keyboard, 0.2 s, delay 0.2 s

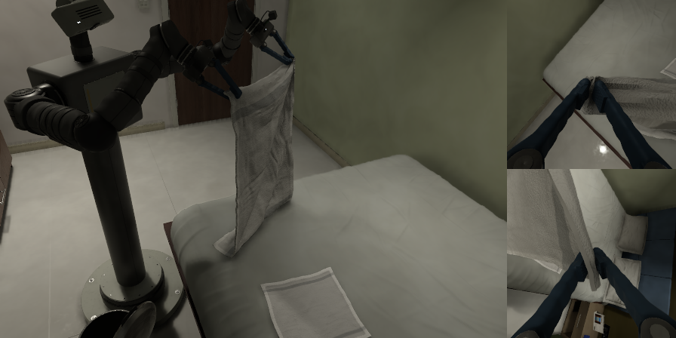R -35 426 989, 79 59 -14, 55 -80 -26, 2. L 154 422 1343, 78 62 -10, -46 45 -77, 4. Camera 1717, 3 57 82, 100 -4 0

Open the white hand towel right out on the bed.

R> a10 r11 w7 x2 L> a12 r13 w8 i1 x4
